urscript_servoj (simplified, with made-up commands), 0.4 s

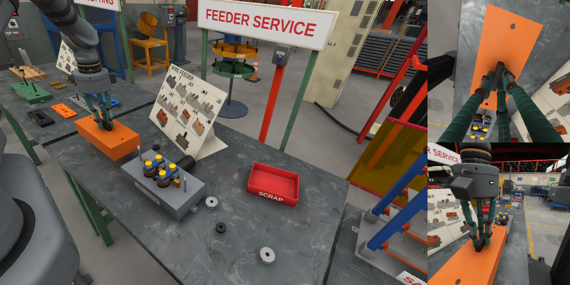R joints -78 34 45 93 -13 49 55, 385 442 957, 0 0 -100, 39 92 0, 25. Torso joints 847. Base. Camera 178 -286 1385, 60 53 -60, 70 -71 7
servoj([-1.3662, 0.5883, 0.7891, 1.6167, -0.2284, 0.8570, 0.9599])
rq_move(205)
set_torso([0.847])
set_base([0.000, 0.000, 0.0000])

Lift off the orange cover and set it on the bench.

servoj([-1.3738, 0.5601, 0.9586, 1.5430, -0.1892, 0.7325, 1.0255])
rq_move(235)
